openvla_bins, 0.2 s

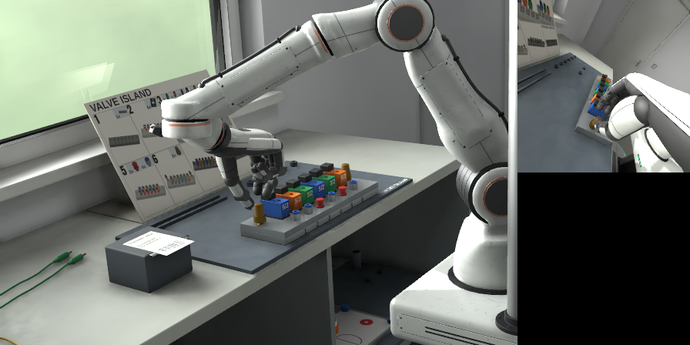R -8 44 1756, 22 83 51, 61 -52 60, 23, tips 21 44 177, 34 89 178, 9 89 178, -14 57 93, -30 55 84. Base. Camera 656, -8 -95 -29

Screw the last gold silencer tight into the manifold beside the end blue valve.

127 129 127 111 58 86 43 128 128 128 128 128 128 128 128 128 128 128 128 128 128 128 128 128 128
